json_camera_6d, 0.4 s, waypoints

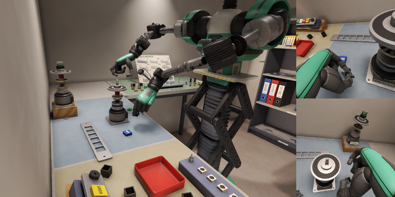R -137 -110 931, -3 100 -3, -100 -3 -3, 26, tips 16 19 106, 16 76 108, 6 44 74, -10 40 66, -22 39 59. L -58 69 869, -36 84 41, 38 -27 89, 9, tips 16 -30 124, 16 -64 125, 7 -45 63, -10 -43 56, -22 -42 51. Base. Camera 408, 5 -95 -31
{"right": {"position": [-0.137, -0.110, 0.931], "rotation": [0.033, -0.029, -0.999, -0.999, -0.031, -0.032], "gripper": 0.026, "thumb": [0.016, 0.019, 0.106], "index": [0.016, 0.076, 0.108], "middle": [0.006, 0.044, 0.074], "ring": [-0.010, 0.040, 0.066], "little": [-0.022, 0.039, 0.059]}, "left": {"position": [-0.058, 0.069, 0.869], "rotation": [-0.851, -0.476, 0.221, 0.379, -0.268, 0.886], "gripper": 0.009, "thumb": [0.016, -0.030, 0.124], "index": [0.016, -0.064, 0.125], "middle": [0.007, -0.045, 0.063], "ring": [-0.010, -0.043, 0.056], "little": [-0.022, -0.042, 0.051]}, "base": [0.000, 0.000, 0.000]}

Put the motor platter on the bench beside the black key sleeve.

{"right": {"position": [-0.150, -0.097, 0.890], "rotation": [0.058, -0.031, -0.998, -0.998, -0.026, -0.058], "gripper": 0.026, "thumb": [0.016, 0.019, 0.106], "index": [0.016, 0.076, 0.108], "middle": [0.007, 0.044, 0.074], "ring": [-0.010, 0.040, 0.066], "little": [-0.021, 0.039, 0.060]}, "left": {"position": [-0.060, 0.113, 0.883], "rotation": [-0.851, -0.478, 0.220, 0.379, -0.267, 0.886], "gripper": 0.000, "thumb": [0.017, -0.044, 0.120], "index": [0.018, -0.052, 0.121], "middle": [0.007, -0.045, 0.063], "ring": [-0.011, -0.043, 0.056], "little": [-0.022, -0.042, 0.051]}, "base": [0.000, 0.000, 0.000]}
